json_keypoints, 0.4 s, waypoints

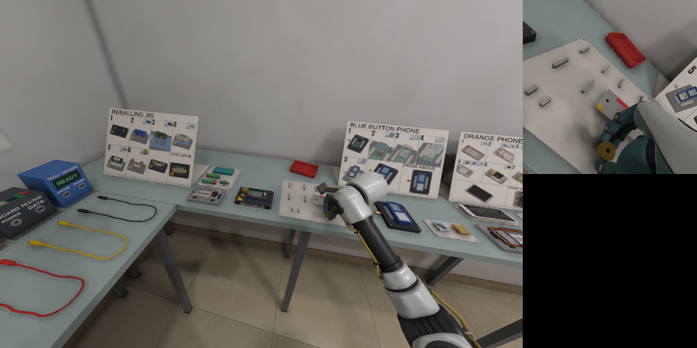R 522 -433 15, 0 0 -100, 93 -37 0, 18, tips 16 30 124, 24 63 125, 6 63 125, -9 40 61, -21 39 55. Base. Camera 169 -34 461, 80 -29 -53, -31 -95 5
{"arm": {"points": [522.3, -433.4, 134.6, 504.7, -426.0, 14.6, 539.6, -440.0, 14.6], "thumb": [16.0, 30.4, 124.1], "index": [24.2, 63.0, 125.1], "middle": [5.6, 63.0, 125.3], "ring": [-9.4, 39.8, 61.2], "little": [-20.8, 39.2, 54.8]}, "base": [0.0, 0.0, 0.000]}

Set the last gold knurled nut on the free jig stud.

{"arm": {"points": [521.4, -432.9, 141.1, 510.7, -428.2, 21.2, 532.1, -436.8, 21.1], "thumb": [15.9, 47.5, 119.1], "index": [22.8, 54.8, 122.4], "middle": [5.5, 54.0, 121.6], "ring": [-9.4, 40.3, 57.6], "little": [-20.8, 39.7, 52.5]}, "base": [-0.1, -0.1, 0.000]}
